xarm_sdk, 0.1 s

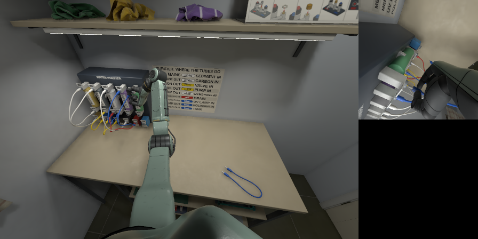R 717 -410 342, 91 41 -10, -13 6 -99, 0, tips 24 42 129, 24 68 131, 8 54 76, -14 52 67. Base. Head -54 43. Camera 79 -67 756, 43 -59 -68, -81 -59 0
arm.set_servo_cartesian([716.7, -409.7, 342.5, -95.6, 6.4, -66.6])
arm.set_gripper_position(1)
arm.move_thumb(23.6, 41.5, 128.6)
arm.move_index(24.4, 67.6, 131.4)
arm.move_middle(8.0, 53.8, 75.5)
arm.move_ring(-13.7, 51.7, 66.8)
base.move(0.0, 0.0, 0.0)
head.move(-54.1, 42.9)

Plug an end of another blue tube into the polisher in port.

arm.set_servo_cartesian([715.3, -410.0, 342.3, -95.5, 3.8, -70.1])
arm.set_gripper_position(0)
arm.move_thumb(24.6, 47.3, 126.0)
arm.move_index(25.4, 62.3, 128.4)
arm.move_middle(8.0, 53.8, 75.6)
arm.move_ring(-13.8, 52.5, 66.2)
base.move(0.1, 0.0, 0.0)
